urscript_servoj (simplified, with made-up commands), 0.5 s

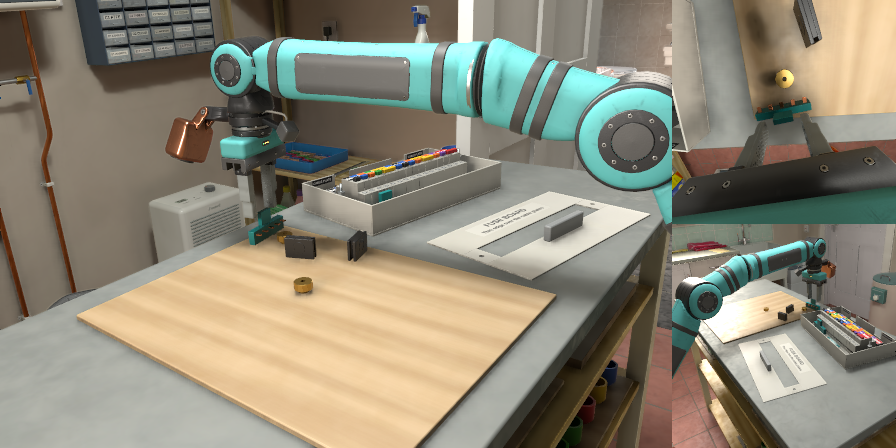R joints -14 38 49 0 92 1, 983 237 61, 0 0 -100, -24 97 0, 46. Base. Camera 235 829 377, 65 -67 -35, -73 -68 -6
servoj([-0.2522, 0.6651, 0.8568, -0.0027, 1.6133, 0.0101])
rq_move(149)
set_base([0.000, 0.000, 0.0000])

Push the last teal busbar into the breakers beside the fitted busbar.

servoj([-0.2518, 0.6589, 0.8950, -0.0031, 1.5811, 0.0096])
